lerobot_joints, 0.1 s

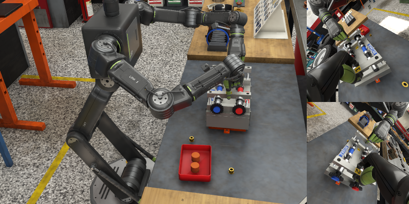R joints 68 32 -56 80 95 -82 -49, 524 -107 183, 1 0 -100, 0 100 0, 7, tips 15 32 125, 15 61 125, 6 45 63, -10 42 56, -22 42 51. L joints 69 33 -58 80 96 -81 -49, 524 108 183, 1 0 -100, -1 100 0, 7, tips 15 -32 124, 16 -62 125, 7 -45 63, -10 -43 56, -22 -41 51. Torso joints 462. Base. Camera 560 -1371 1026, -23 79 -57, 97 22 -7
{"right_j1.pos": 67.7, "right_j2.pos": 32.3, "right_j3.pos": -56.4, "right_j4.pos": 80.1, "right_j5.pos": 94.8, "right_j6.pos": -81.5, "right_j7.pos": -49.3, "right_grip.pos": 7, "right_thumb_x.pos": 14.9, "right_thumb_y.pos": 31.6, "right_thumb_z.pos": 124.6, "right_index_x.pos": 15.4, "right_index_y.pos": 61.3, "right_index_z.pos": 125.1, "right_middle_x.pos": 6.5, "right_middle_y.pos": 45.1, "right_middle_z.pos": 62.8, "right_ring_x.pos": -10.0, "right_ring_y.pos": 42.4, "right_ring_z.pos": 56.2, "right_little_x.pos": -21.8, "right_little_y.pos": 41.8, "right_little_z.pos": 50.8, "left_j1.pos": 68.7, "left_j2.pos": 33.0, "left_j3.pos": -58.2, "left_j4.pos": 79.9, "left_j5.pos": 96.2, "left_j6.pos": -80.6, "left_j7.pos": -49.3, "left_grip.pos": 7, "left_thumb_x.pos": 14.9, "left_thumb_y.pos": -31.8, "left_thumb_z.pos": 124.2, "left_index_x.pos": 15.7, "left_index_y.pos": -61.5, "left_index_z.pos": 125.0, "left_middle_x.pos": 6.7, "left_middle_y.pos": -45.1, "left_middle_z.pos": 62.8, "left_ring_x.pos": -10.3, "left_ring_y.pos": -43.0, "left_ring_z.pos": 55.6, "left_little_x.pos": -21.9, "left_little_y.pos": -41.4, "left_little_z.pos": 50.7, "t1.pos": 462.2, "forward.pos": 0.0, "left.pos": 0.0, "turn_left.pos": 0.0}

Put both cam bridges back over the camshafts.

{"right_j1.pos": 67.4, "right_j2.pos": 32.2, "right_j3.pos": -56.5, "right_j4.pos": 79.8, "right_j5.pos": 94.6, "right_j6.pos": -81.2, "right_j7.pos": -49.6, "right_grip.pos": 0, "right_thumb_x.pos": 16.1, "right_thumb_y.pos": 46.5, "right_thumb_z.pos": 120.3, "right_index_x.pos": 17.4, "right_index_y.pos": 47.4, "right_index_z.pos": 120.2, "right_middle_x.pos": 6.4, "right_middle_y.pos": 45.1, "right_middle_z.pos": 62.7, "right_ring_x.pos": -10.2, "right_ring_y.pos": 42.6, "right_ring_z.pos": 56.1, "right_little_x.pos": -21.1, "right_little_y.pos": 41.1, "right_little_z.pos": 50.8, "left_j1.pos": 68.6, "left_j2.pos": 32.9, "left_j3.pos": -58.5, "left_j4.pos": 80.0, "left_j5.pos": 95.6, "left_j6.pos": -80.6, "left_j7.pos": -49.1, "left_grip.pos": 0, "left_thumb_x.pos": 16.9, "left_thumb_y.pos": -46.4, "left_thumb_z.pos": 119.4, "left_index_x.pos": 17.8, "left_index_y.pos": -47.7, "left_index_z.pos": 120.4, "left_middle_x.pos": 6.7, "left_middle_y.pos": -45.1, "left_middle_z.pos": 62.7, "left_ring_x.pos": -10.6, "left_ring_y.pos": -43.4, "left_ring_z.pos": 55.4, "left_little_x.pos": -21.5, "left_little_y.pos": -41.4, "left_little_z.pos": 50.7, "t1.pos": 462.2, "forward.pos": 0.0, "left.pos": 0.0, "turn_left.pos": 0.0}
